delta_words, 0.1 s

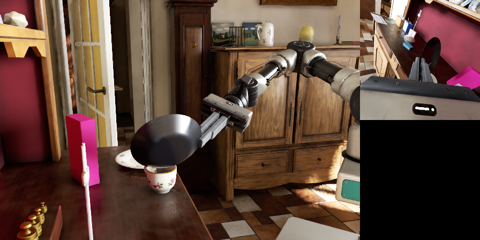R 43 226 730, -55 29 -78, -82 -33 46, 7. Camera 372, 0 24 97, 100 1 0

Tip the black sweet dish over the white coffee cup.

R left 3 up 2 away 8 tipnear 6 cw 1 tipright 1 close 7
